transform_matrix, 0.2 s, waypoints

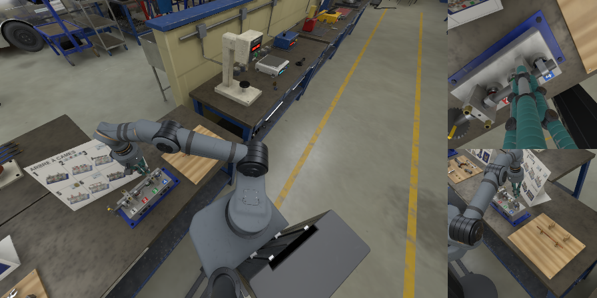R 519 293 151, 0 0 -100, 48 -88 0, 12. Base. Camera 1 130 852, 49 -30 -81, -52 -85 0
matrix: 0.876 0.482 0.001 0.519 0.482 -0.876 -0.001 0.293 0.001 0.001 -1.000 0.151; gripper: 0.012
base: 0.000 0.000 0.000

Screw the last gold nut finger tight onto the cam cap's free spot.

matrix: 1.000 0.023 0.001 0.519 0.023 -1.000 -0.001 0.293 0.001 0.001 -1.000 0.147; gripper: 0.008
